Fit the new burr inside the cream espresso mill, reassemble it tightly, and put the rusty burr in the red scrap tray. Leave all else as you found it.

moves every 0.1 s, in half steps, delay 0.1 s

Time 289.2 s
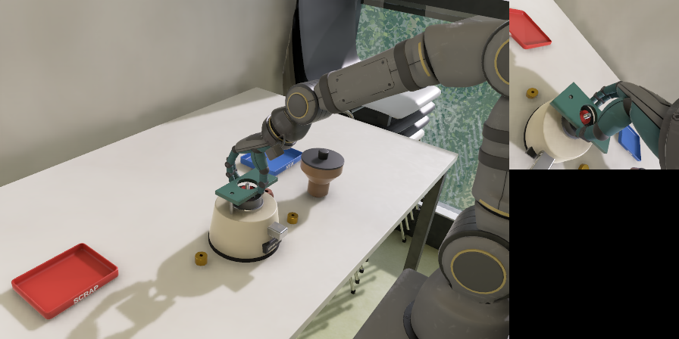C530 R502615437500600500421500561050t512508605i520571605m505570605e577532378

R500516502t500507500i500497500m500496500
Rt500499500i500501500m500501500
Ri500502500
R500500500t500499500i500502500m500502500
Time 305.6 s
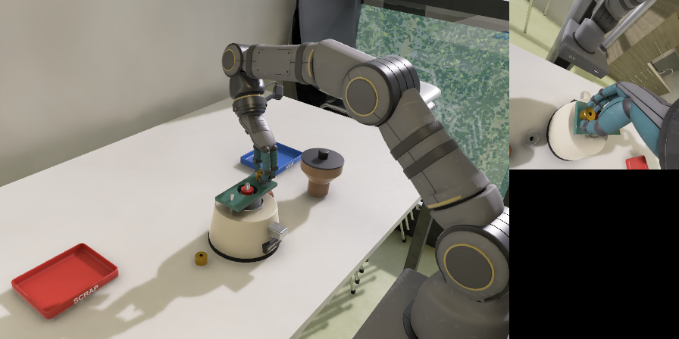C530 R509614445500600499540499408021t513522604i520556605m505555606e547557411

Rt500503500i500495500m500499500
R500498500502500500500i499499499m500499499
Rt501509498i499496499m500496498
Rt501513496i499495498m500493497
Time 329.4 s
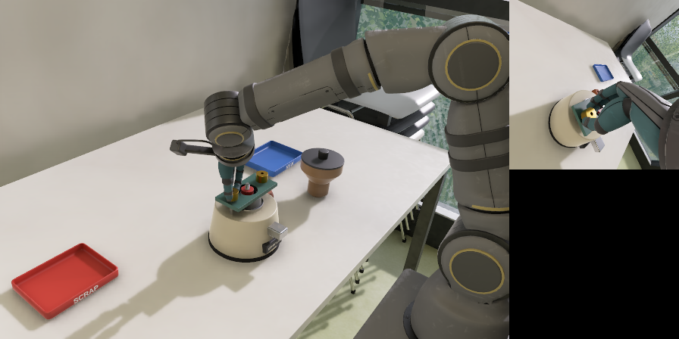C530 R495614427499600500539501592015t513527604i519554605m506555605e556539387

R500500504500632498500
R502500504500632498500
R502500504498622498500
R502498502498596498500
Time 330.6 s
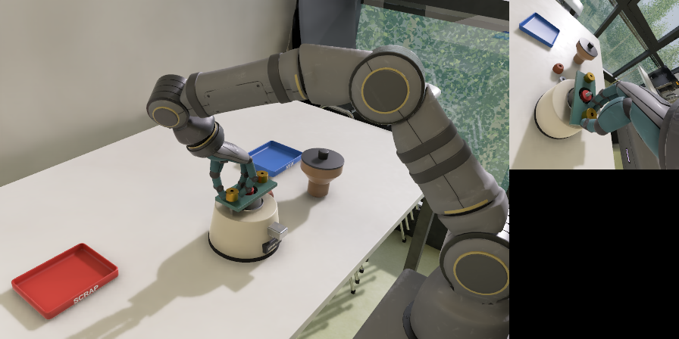C530 R495614428500600500583500556022t513523604i519557605m506558605e549544389

R502498498500370500500m500501500
R502498498500370500500t500498500
R502498498500370500500i501501500m499500500
R502500498500370500500t501498500
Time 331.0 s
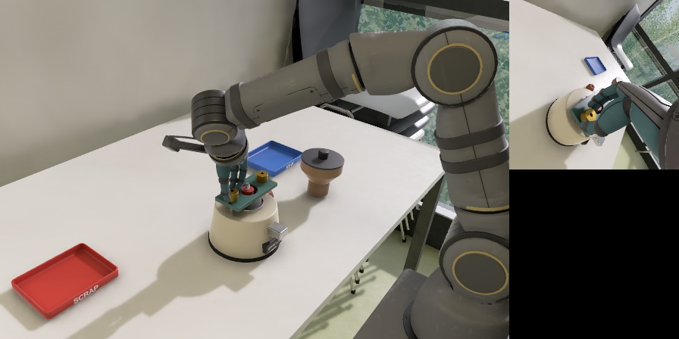C530 R495614428500600500527500596027t512520604i519559605m506560605e561536384

R502500498500376500500
R500500500500394502500
R500498502500412502500
R498498502500422502500
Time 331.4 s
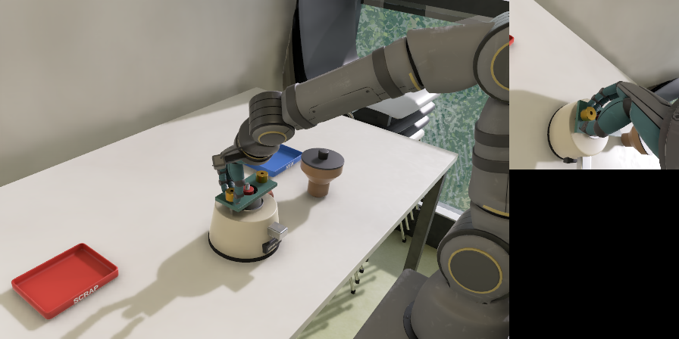C530 R496614427500600500453500588029t513518604i520560605m506561605e574532377

R500498504500428500500
R500500504500430500500
R500500504500432500500
R498498502500432502500
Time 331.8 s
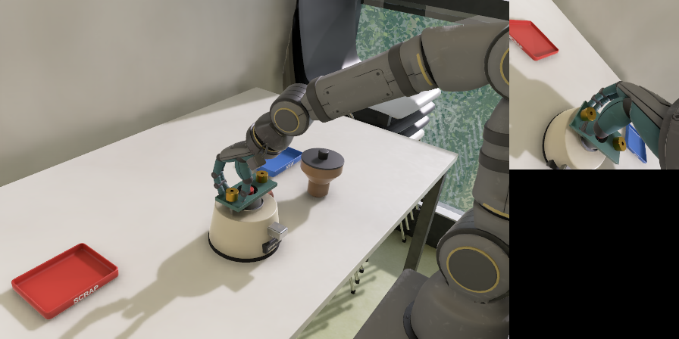C530 R496614428500600500416500555029t513518604i520560605m506561605e577532377

R498498500500420500500
R498498500500402502500
R498498502500384502500
R496498502500374504500
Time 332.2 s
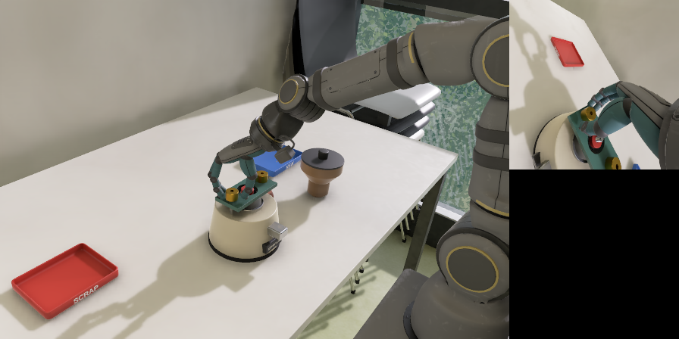C530 R496614428501600500401501515029t513518604i520560605m506561605e574533380

R498500502500370502500e446532584
R500500502498370500500
R502500502498370500500
R502500500498370500500
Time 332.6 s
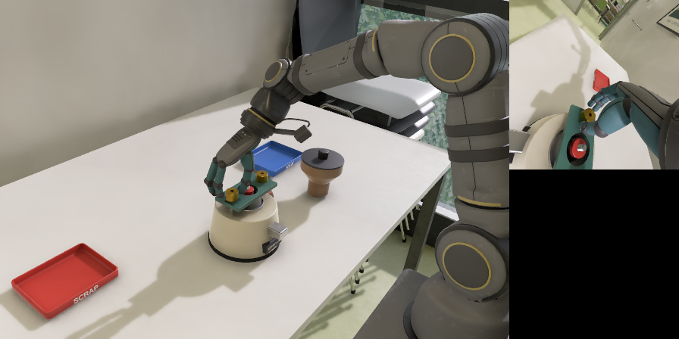C530 R495614428500600500425500433029t513518604i520560605m506561605e562540398

R500500500500370500500
R500500500500370500500
R500500500500370500500
R500500500500370500500
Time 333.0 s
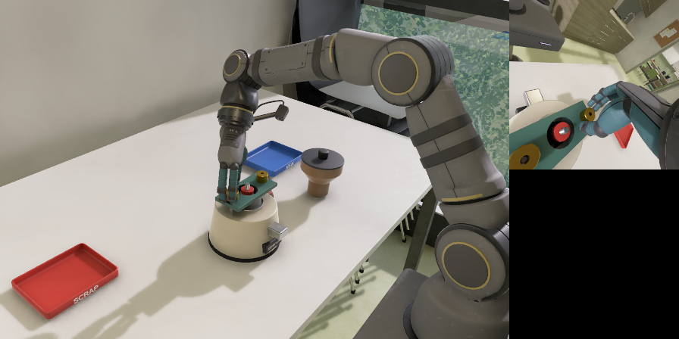C530 R495614428500600500487500401029t513518604i520560605m506561605e554548406

R500498500500388498500t500505500i500495500m500495500
R500498500500422498500
R500498500500456500500i500495500m500495500
Rt500504500i500495500m500494500
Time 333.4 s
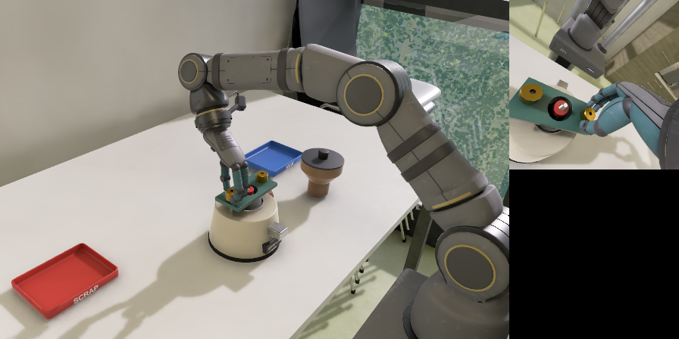C530 R495614428501600500556500417022t513522604i520556605m506557605e544557407

R500500500500494500500t500503500i500495500m500495500
Rt500499500i500499500m500499500
Rt500506498i499497498m500497498
Rt501513496i499494498m499494497
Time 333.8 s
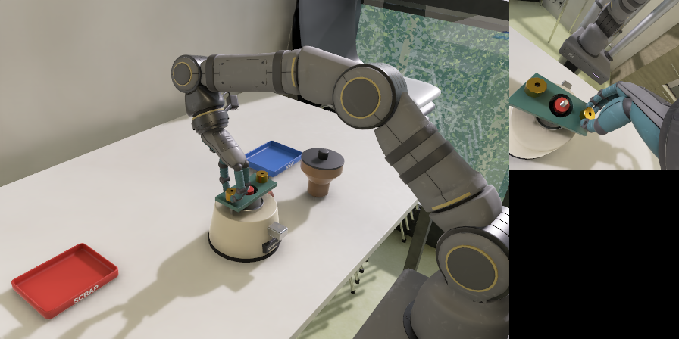C530 R495614428500600500560500420019t513523605i520555606m506554606e543558407

R502500502500524500500t501518494i498491497m499491496
R502498502500566500500
R502498500500606500500t501517495i498490497
R500498500500626500500t502517495
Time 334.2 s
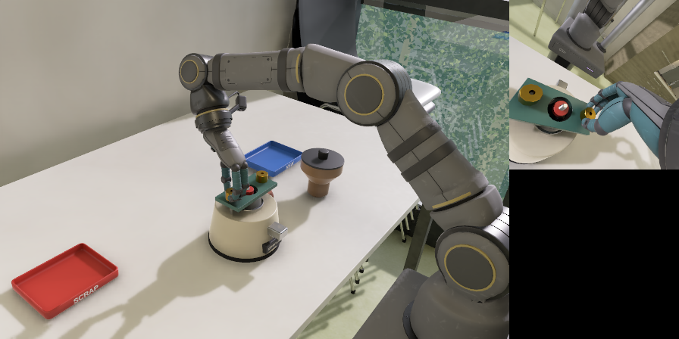C530 R495614428501600500541500409015t512525604i520554605m505553605e545556408

R500498500500630500500t503517495
R500498500500632502500
R502498500500632502500t504515495i499492498m500494498
R502498500500632502500t504518494i499491497
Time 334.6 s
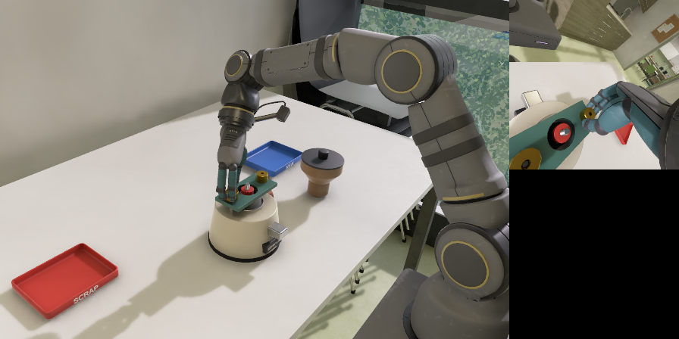C530 R495614428500600500463500407015t511525604i520553605m505552604e556546405

R500498500498630500500
R500498500498630500500
R500498498500630500500
R502498498502630500500
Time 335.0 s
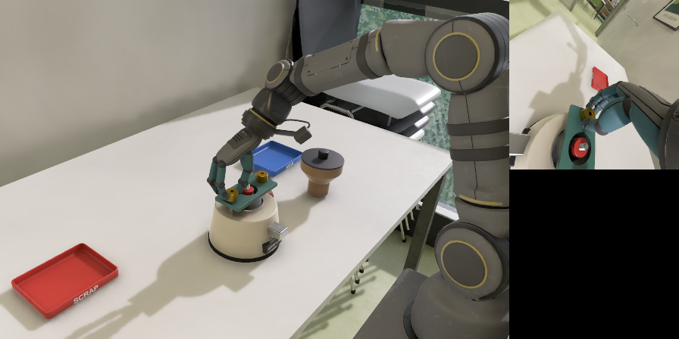C530 R495614428500600499404500473015t511525604i520553605m505552605e570535388

R502500498502618500500
R500498498500596500500
R500498498500578500500
R498498498500568500500
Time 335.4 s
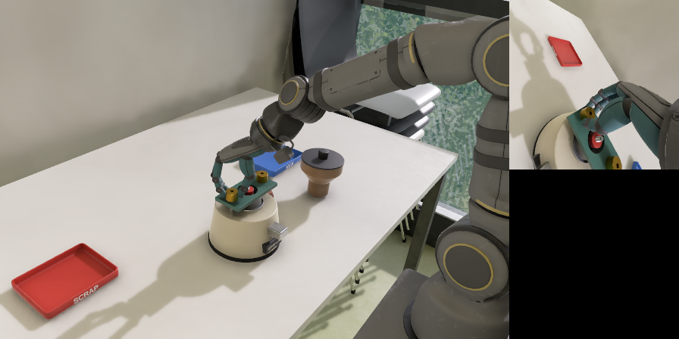C530 R496614428500600499407500537015t511526604i520554605m505553605e576532378

R498500498502566500500t505516495i498489497m500492497
R498500498502564500500
R498498498502564498500
R498498500500566498500
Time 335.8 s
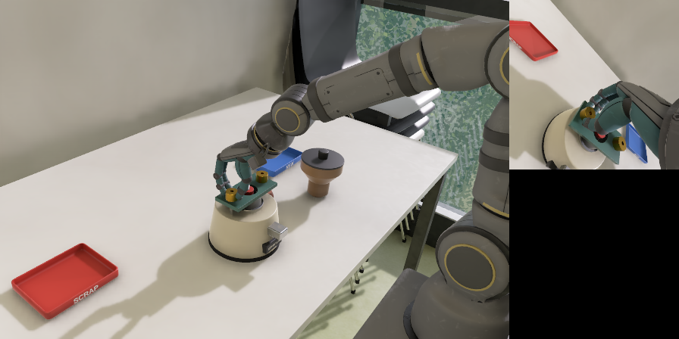C530 R496614428499600499429500570015t512526604i521554605m505553605e577532376

R496500500500582498500
R496498500502604498500
R496498500504622498500
R496498502504630498500
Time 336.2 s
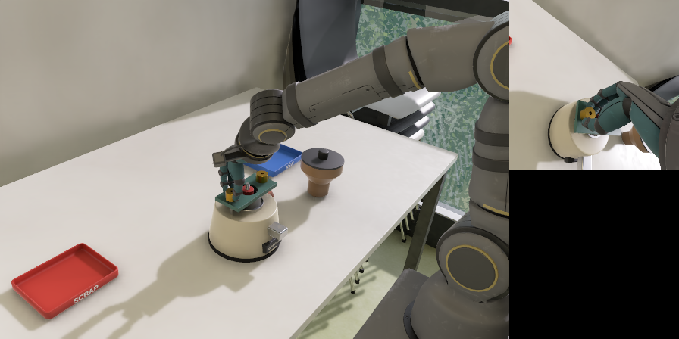C530 R496614428499600499480501598015t512526604i521554605m505553605e570533379

R496498502502630498500
R498498502502630498500t506517494m500493497
R498498502502630498500
R498498502502632498500
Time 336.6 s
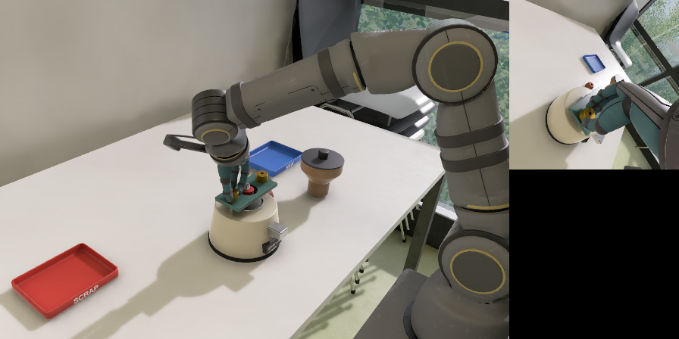C530 R496614427499600500557501582015t512525604i520554605m505552605e555540388

R498498502500632498500
R498498502500630498500
R498498504500610498500
R500498504500580498500t504516495i498490497m500494498
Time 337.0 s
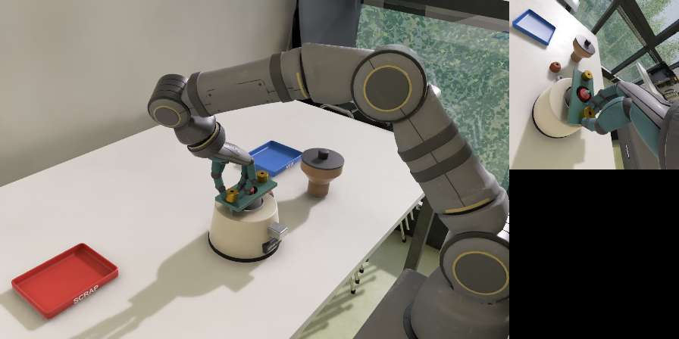C530 R495614427500600501598500519015t513525604i520554605m505552605e542550395

R500498504500542498500t502507498i499496499m500497499
R500498504500510498500t500499500i500500499m500500499
R500498504500464500500t500499500i500501500m500501500
R500498504500418500500t500498500i500502500m500502500
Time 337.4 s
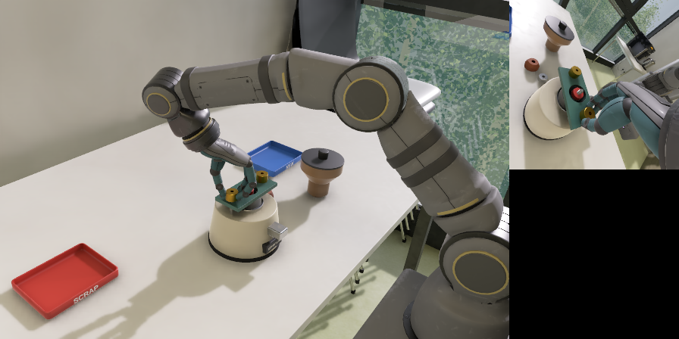C530 R495614427500600501600500502017t512524604i520555605m505553605e540553396

R500498502500384500500t501498500i500502500m500502500
R500498502500370498500t501496500i500504500m500503500
R500498500500368498500t500495500i500505500m500506500
R502498500500370500500t500496500
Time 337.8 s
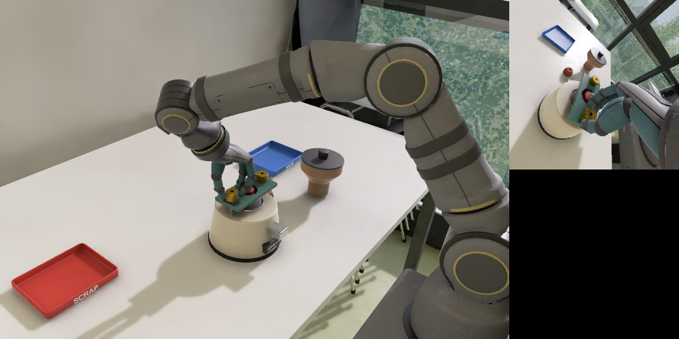C530 R495614428500600500569500572025t513520604i521559605m505557605e551542389

R502498500500370500500m500504500
R502500500500370500500m500501500
R500500500500370500500
R500500500500370500500
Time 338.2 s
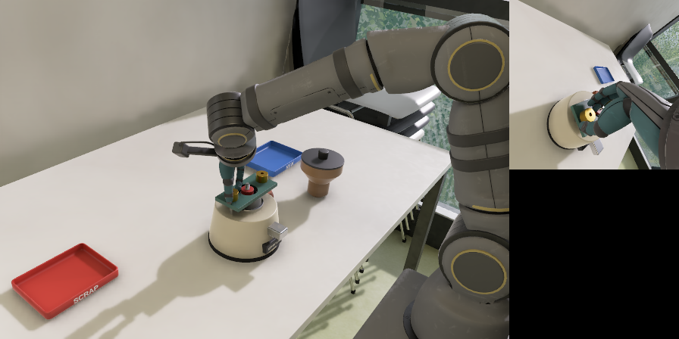C530 R495614428500600500496500600030t513518604i520561606m505561605e567534381

R500500500500384500500
R500500500500404500500
R500500502498420502500
R500498502498426502500
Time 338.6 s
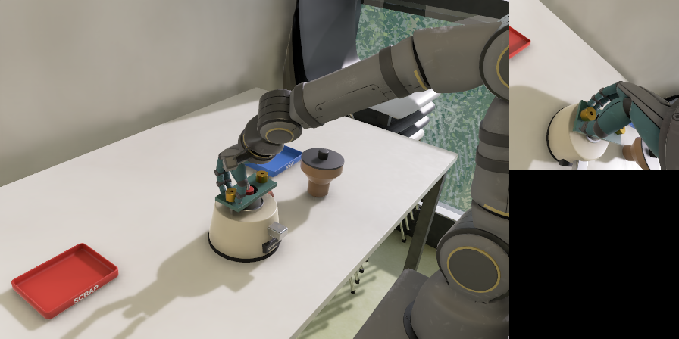C530 R496615427500600500438501578030t513518604i520561606m505561605e576532376

R500498504500430502500
R498498504502430500500
R498500502502432500500
R498500502500426500500
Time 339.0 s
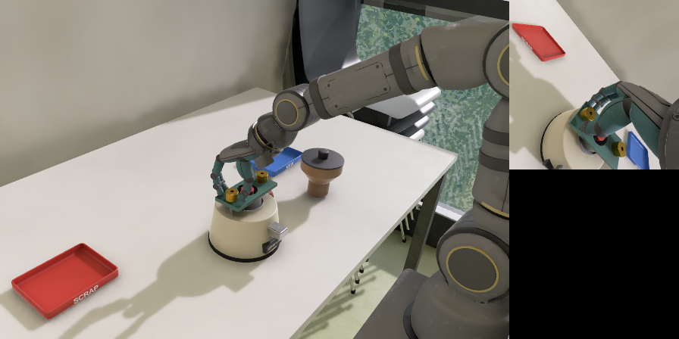C530 R496614428500600500413500550030t513518604i520561606m505561605e577532377

R498500500500412500500
R498498502500394502500
R498498502500380502500
R498498502498372502500
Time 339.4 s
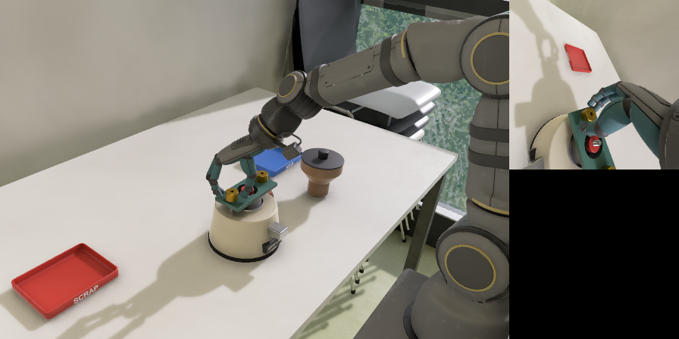C530 R496614428501600500400501497030t513518604i520561606m505561605e573533382

R498500502498370502500
R500500500498368502500
R502500500498368500500
R502500500500370500500
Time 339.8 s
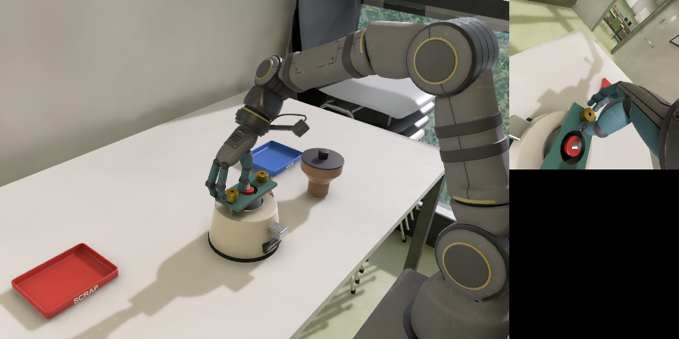C530 R495614428500600500441500419030t513518604i520561606m505561605e560541399

R502500502500370500500
R502500500500370500500
R500500500500370500500
R500500500500376498500t500502500i500496500m500497500
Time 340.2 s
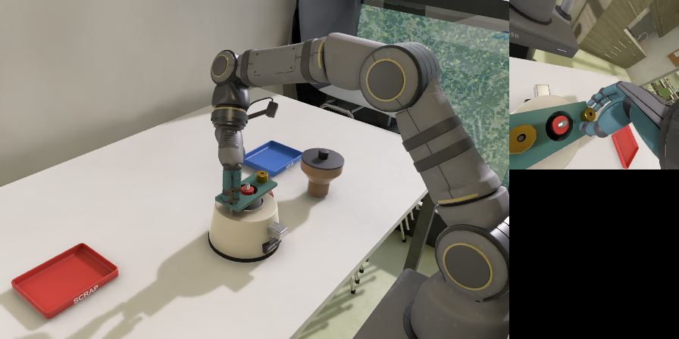C530 R495614428500600500517500402030t513518604i520561606m505561605e549552407

R500500500500406498500t500505500i500494500m500495500
R500498500500438498500m500495500
R500498500500470500500t500504500i499494500m500495500
Rt500504500i500494500m500495500
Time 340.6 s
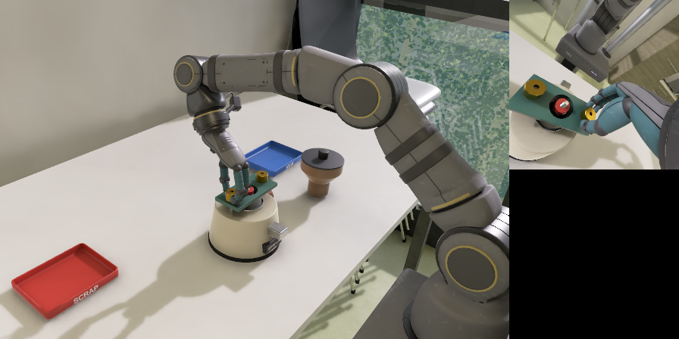C530 R495614428501600500560500420020t513522604i520555606m505556605e543557407

Ri500494500m500495500
Rt499500500i500498499m500499499
Rt500507498i499495498m500497498
R500500502500508500500t501515496i498492497m500494497
R500500502500544500500t502519494i498490497m500491497
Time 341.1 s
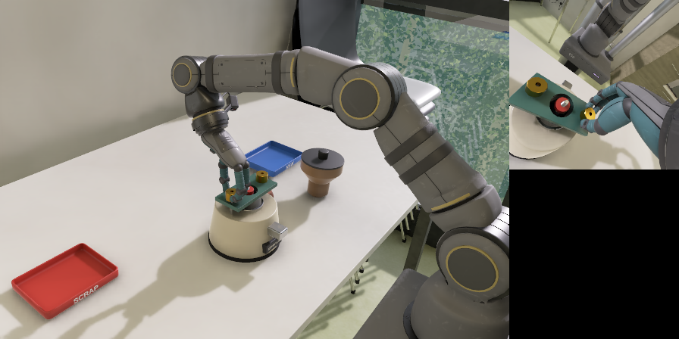C530 R495614428500600500560500420017t513523604i521553606m505553605e543557407

R500500500500588500500
R502498500500618500500t502518494i498489496m499490496
R500498500498630500500
R500498500498630500500i498490497
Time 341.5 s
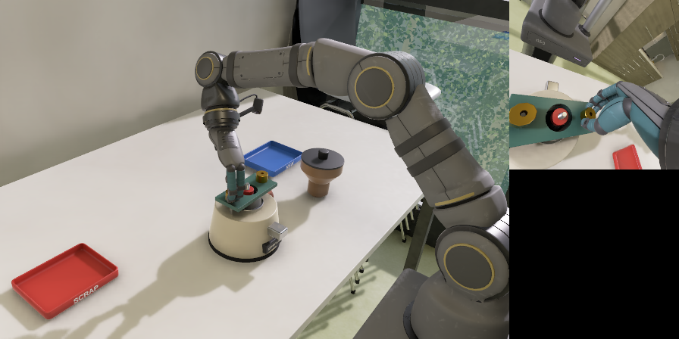C530 R495614428501600500512500401015t513524604i520552605m505553605e548553407

R500498500500630502500
R500498500500630500500t502517495i498492498m500492497
R500498500500632500500t502519494i498491497
R500500502500632500500
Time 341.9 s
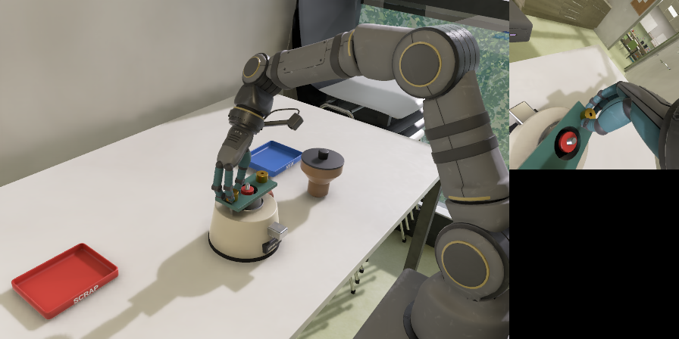C530 R495614428500600499429500429015t513524604i520552606m505552605e563539397

R500500502500630500500
R500500502500630500500
R502500502500626500500
R502500502502608500500
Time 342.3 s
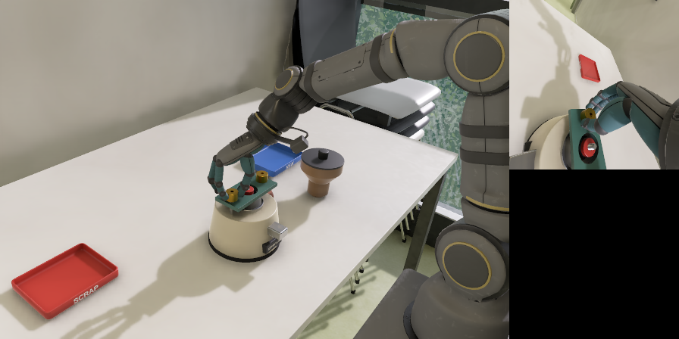C530 R495615428500600499400500502015t512524604i520552605m505553605e573533383

R502500502502588500500
R500500502502572500500
R500500500500568500500t503517494m499490496
R500500500500566500500
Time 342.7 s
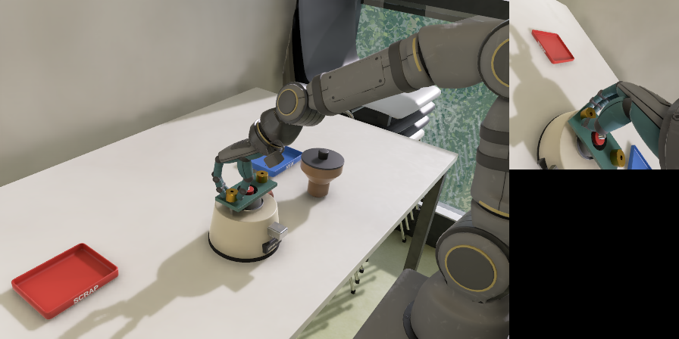C530 R495614428500600500411500546015t512525604i520552606m505554606e576532378

R500500500500564500500
R500500502500564498500
R500500502500570498500
R500500502502592498500
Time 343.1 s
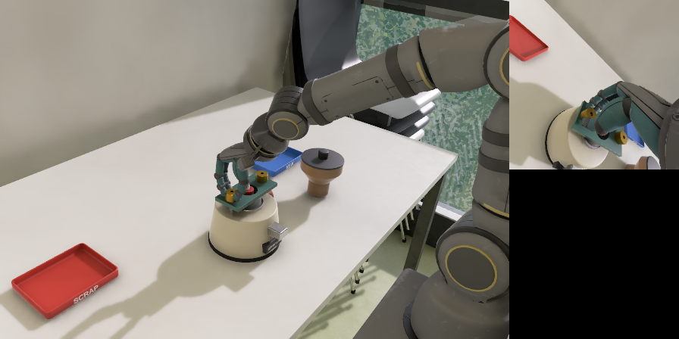C530 R495615427499600499436500576015t513525604i520553606m505554606e576532376

R500498502502612498500
R500498504502626498500
R500498502502630498500
R500498502502632498500
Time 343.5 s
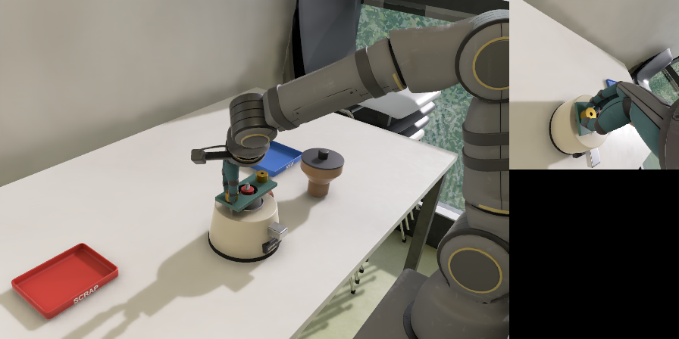C530 R495614428499600499507501600015t513525604i520553606m505553606e565535382

R500498502502632498500
R502498502500632498500
R502498500500632498500
R502498500500630498500
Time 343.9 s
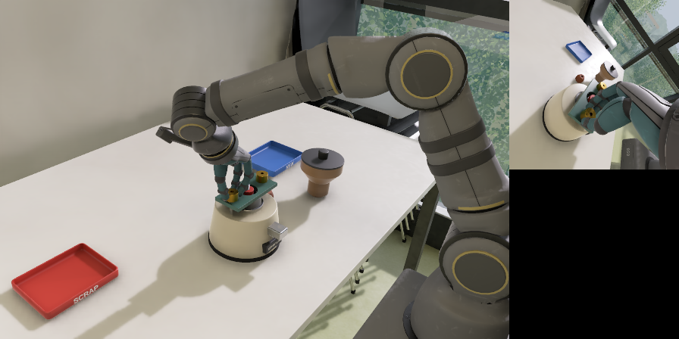C530 R495614428499600500571500571015t513525604i520552606m505553606e553541388

R502498500500624498500
R500498500500598500500
R500498500500566500500t501512496i499492497m500493497
R500498500500528500500t500504499i500498499m500498499
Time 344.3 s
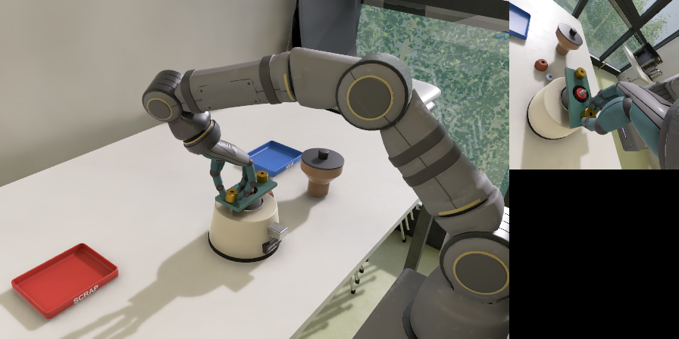C530 R495615428500600500600500504015t514525604i520552606m505553605e540552395

R500498500500492500500t500499500i500501500m500501500
R500498500500442500500t500499500i500502500m500501500
R502498500500402500500t500498500i499502500m500502500e542452473
R502498500500378500500t500498500i499502500m500502500
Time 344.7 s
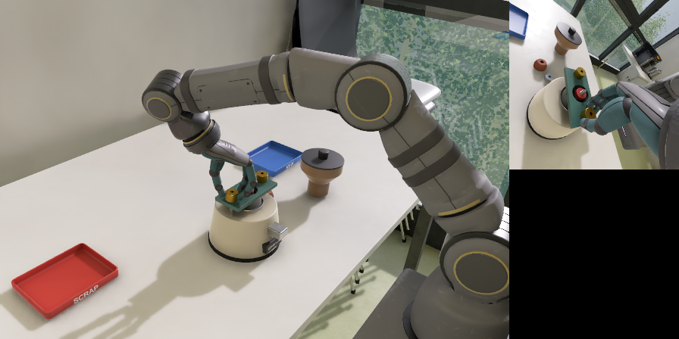C530 R495615428500600500596500528019t514523604i520555606m505555606e543549393

R502498502500372500500t499494500i499507500m500506500
R500498500500370500500t499495500i500506500
R500500500500370500500t499497500i500504499
R502500500500370500500
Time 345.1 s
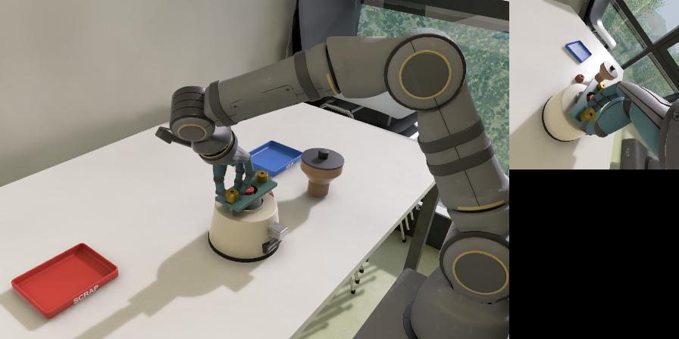C530 R495614428500600500547500588030t513518604i520561606m505560606e556539386

R502500500500370500500m501500499
R502500500500370500500
R500500500498374500500
R500500500498392502500
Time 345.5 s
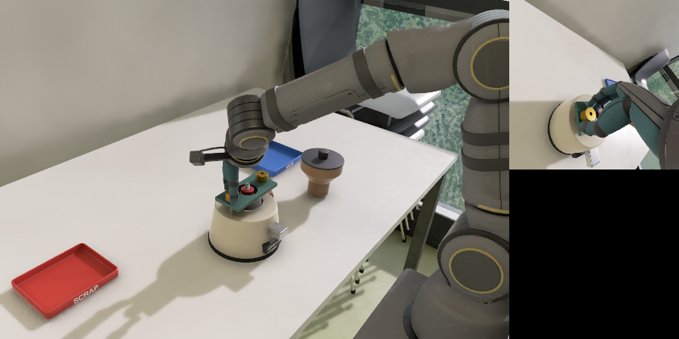C530 R496615427501600500469500595030t513518604i520561605m506560605e572533378

R500498502498412502500
R498498502500424502500
R498498504500430502500
R500500504500432500500
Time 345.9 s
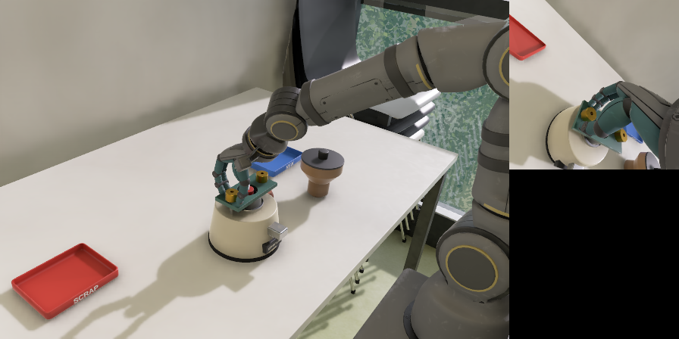C530 R495615427500600499427501568030t513518604i520561605m506560605e576532376

R500498504500434500500
R500498502500434500500
R498500500500426502500
R498500500500408502500
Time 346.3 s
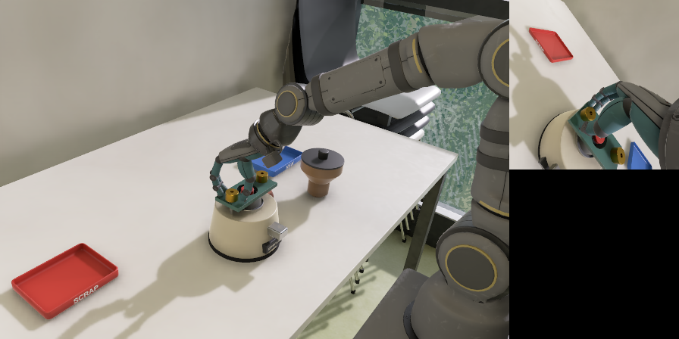C530 R496615428501600499406501533030t513518604i520561605m506560605e576532379

R496498502500390502500
R496498502500378502500
R498498502500372502500
R500500502500370502500
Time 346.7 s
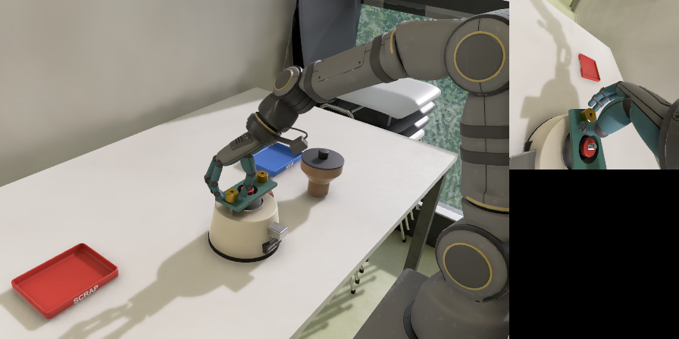C530 R495615428500600500407500464030t513518604i520561605m506560605e568535389

R502500502498368502500
R502502500498368500500
R502500500498370500500
R500500500500370500500
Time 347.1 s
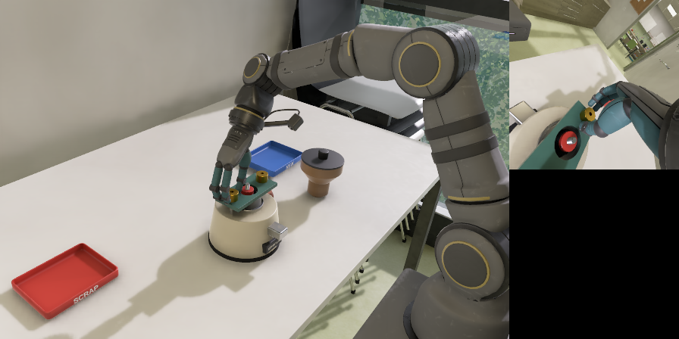C530 R495615428500600500462500407030t513518604i520561605m506560605e557545403

R500500500500370500500
R500500500500370500500
R500500500500382498500t500503500i500498500m500497500
R500498500500412498500t500505500i500497500m500496500
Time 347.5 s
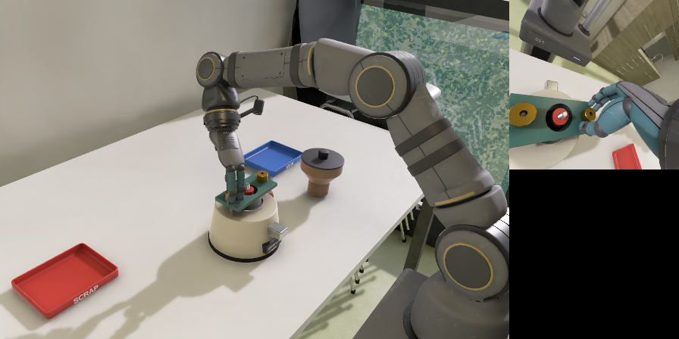C530 R495615428500600500539500408029t513518604i520561605m506560605e546555408

R500498500500446500500
R502498500500474500500t500504500i500497500m500496500
Rt500504500i500497500m500496500
Rt500499500i500497500m500496500
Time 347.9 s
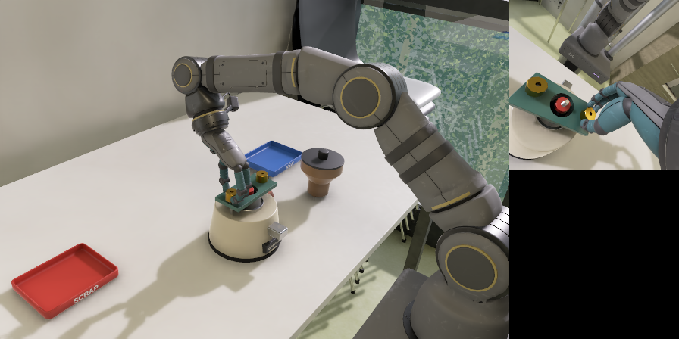C530 R495615428500600500560500420021t513523604i520558605m506556605e543558407

Ri500497500m500496500
Ri500497501m500501500
R500500502500514500500i500497501
R500500502500554500500i500496500
R500500502500594500500t500502500i500499500m500499500
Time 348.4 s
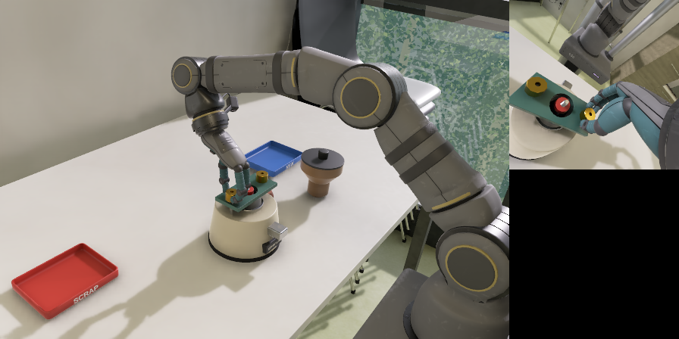C530 R495615428501600500557500418020t513521604i520554606m506555605e544557408

R500498502500620500500t500508498i499496498m499495498
R500498502500628500500t501515496i499493497m499492497
R500498500500630502500t502519494i499490496m499491496
R502498500500630502500m500493497
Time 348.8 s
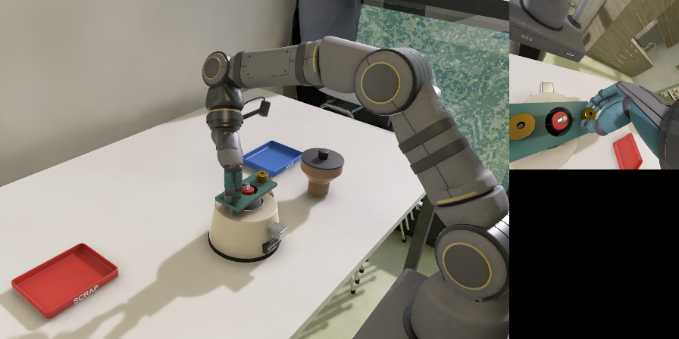C530 R495615428501600500489500401016t512524604i520553605m505553604e555548406

R502498500500628502500m500493498
R500496500500628500500
R500496500500628500500
R500498500500630500500t504517494
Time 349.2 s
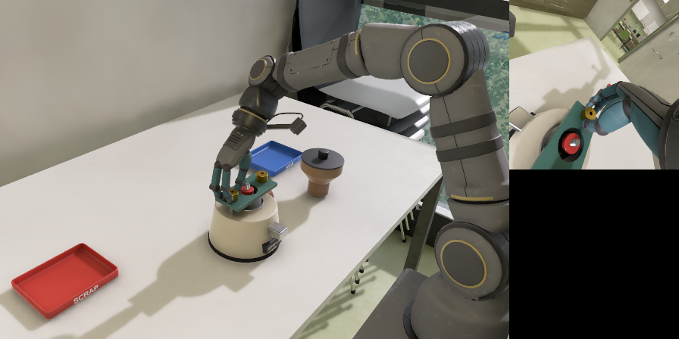C530 R495615428500600500421500438015t511524604i521552605m505552605e566537394

R502498498500630500500
R502498498500622500500
R500498498500602500500
R500498498502584500500
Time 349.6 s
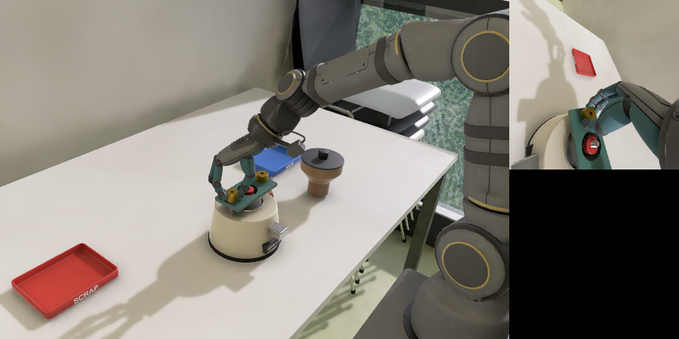C530 R496615428501600499400501504015t512525604i521553605m505552605e573533383

R500498498502572500500
R498498498502566500500
R498498498500564500500
R498498498500562500500
